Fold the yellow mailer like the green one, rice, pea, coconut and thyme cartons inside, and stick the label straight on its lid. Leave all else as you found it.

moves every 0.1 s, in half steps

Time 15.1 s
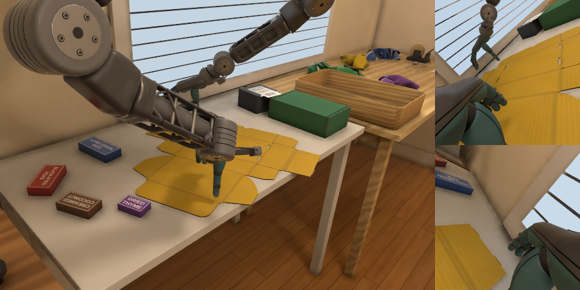C527 R472622553479598499402479497096t516488623i521606624m504606625r487607622e577523556 L504622445496598521518521404096t515512623i521394624m504394625r487393622e454523365

R442514532502508500500 L529516449
R474522515 L510524482
R495530505 L502530498
R499528504 L502528500498500500500
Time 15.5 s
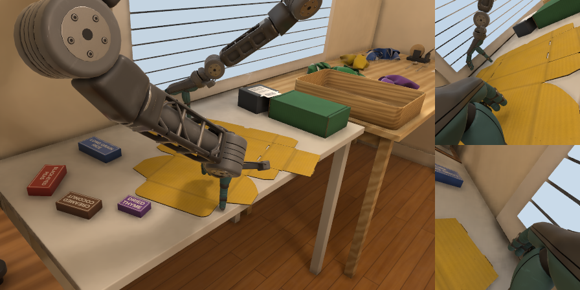C527 R466627556479598500402479499096t516488623i521606624m504606625r487607622e568525556 L507627441496598521518521404096t515512623i521394624m504394625r487393622e457524365

R500518500 L498518500
hold
L498506498
hold
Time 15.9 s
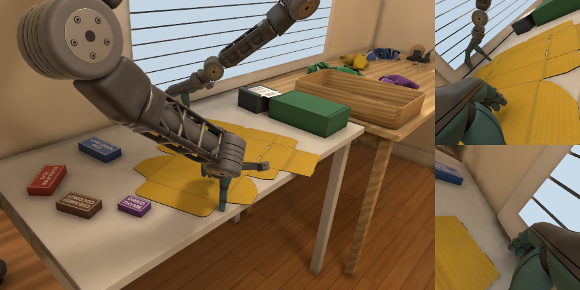C527 R466628556480598500402480499096t516486623i521606624m504606625r487607622e566526556 L507627441497598519518520404096t515513623i521394624m504394625r487393622e458524366

R505506495t499502501 L498506500t501499500
R511506486 L493504513
R521504478 L486504526
R532504482500496502500t501501501 L478502524504504501500
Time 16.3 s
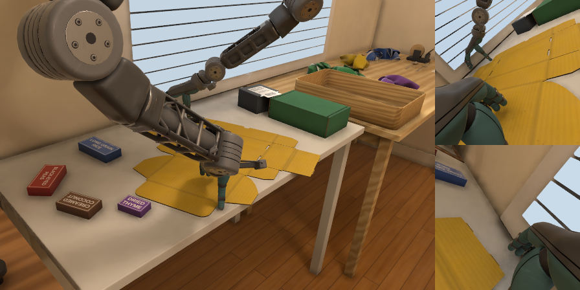C527 R468628553480598500402480499096t512489623i521606624m504606625r487607622e568527554 L506628444497598519518519404096t516516621i521394624m504394625r487393622e458525366

R542506497500494502500t503500500 L473500511504506501500t500494502
R562506507500494500500 L458502505502508500500
R584508508500492500500t502495499 L446502503502508500500t498494502
R595508504500492500500t502494499 L440502505502508502500t497494501
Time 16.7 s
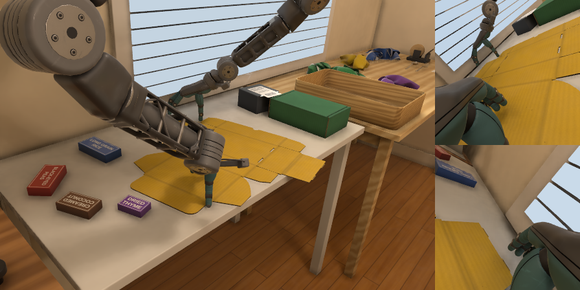C527 R480627555480598499402480493096t515491624i521606624m504606625r487607622e575522558 L497628445498598520513520403096t518513622i521394624m504394625r487393622e452523366

R594508502500492502500t501494498 L437502509502508502500t496496501
R593508496498492502500t501495498 L440502514502508500500t495499500
R595506494500492500500 L440502520502508500500t496502499e463490510
R594506490500492500500t501496499 L443502527502508500500t496505498e466492513
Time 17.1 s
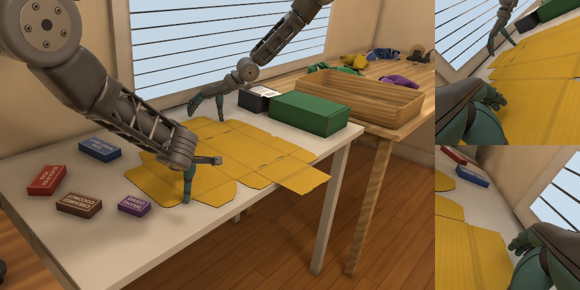C527 R499628554480598498403480488096t515488623i521606624m504606625r487607622e584515562 L485628448499598520507520402096t515514621i521394624m504394625r487393622e445520367

R593504485500492502500 L445502529502508500500e470494514
R592506481500492502500 L446502531502508500500e474494515
R595506476498492500500 L449500536502508502500t497499500e476496517
R594508471498492500500 L450500540502506502500
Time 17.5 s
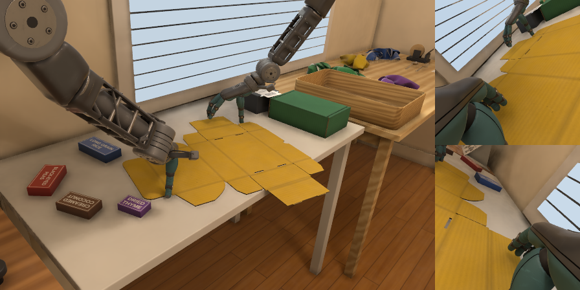C527 R517628551480598497404480483096t514487623i521606624m504606625r487607622e592509563 L475628455499598520502520402096t513519619i521394624m504394625r487393622e439519370

R591506467500492502500 L451500547502506500500
R589506460500492502500 L454500551502508500500t499498501
R587506455498494502500t503498500 L458502554500508500500
R586506453498494502500t504499500 L460500561500508500500t500498501
